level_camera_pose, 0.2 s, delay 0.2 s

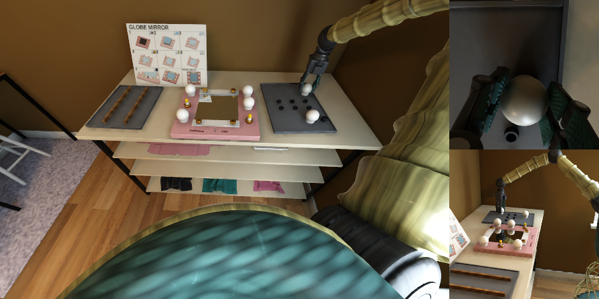R 443 475 790, 0 100 0, 96 0 -28, 48. Base. Head -19 52. Camera 521, 0 79 61, 100 0 0
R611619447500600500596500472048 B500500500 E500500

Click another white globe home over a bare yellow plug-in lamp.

R610601447500600501596500472036
